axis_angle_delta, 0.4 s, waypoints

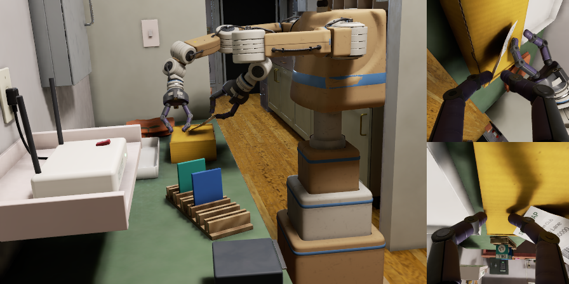R 537 -18 88, 1 58 -82, -100 1 -1, 29, tips 0 -23 146, 0 22 146. L 401 10 142, 61 -43 -66, 73 -1 68, 10, tips 0 12 146, 0 -15 147. Base. Camera 504 1605 484, -5 -96 -27, -100 7 -6

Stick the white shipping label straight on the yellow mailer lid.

right position: 0.1 -1.2 1.8; rotation: -0.03 -0.03 -1.00 1.2; gripper: 3.2; thumb: 0.0 -0.1 0.0; index: 0.0 0.3 0.2
left position: -0.1 0.1 -0.1; rotation: 0.00 -0.94 -0.33 2.8; gripper: 0.4; thumb: 0.0 -0.5 0.0; index: 0.0 0.1 0.0
base: 0.0 0.0 0.0
